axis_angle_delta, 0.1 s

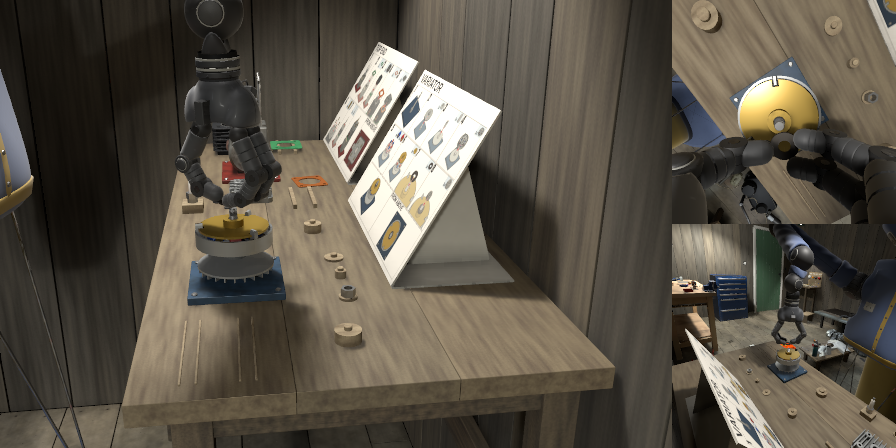R 584 -85 136, 2 0 -100, 92 -38 2, 15, tips 0 -22 159, 15 18 160, -15 14 160. Base. Camera 826 -1051 456, -9 94 -34, 100 9 0

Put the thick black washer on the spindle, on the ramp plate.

position: -0.1 0.0 -0.2; rotation: -0.05 0.99 0.11 0.3; gripper: 0.1; thumb: 0.0 0.3 -0.1; index: 0.0 -0.4 -0.1; middle: 0.0 -0.1 0.0
base: 0.0 0.0 0.0
